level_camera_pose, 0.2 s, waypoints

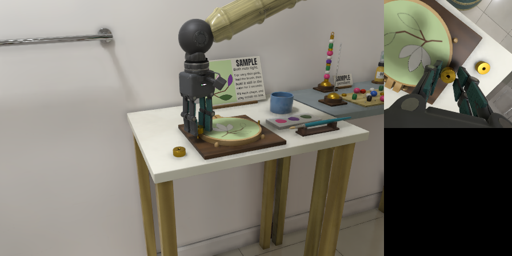R 7 300 772, 0 100 0, -82 0 -58, 36. Base. Camera 351, -1 37 93, 100 3 0
R502575443500600500418500442036 B500500500

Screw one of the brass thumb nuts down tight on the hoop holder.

R502575443500600500402500481021
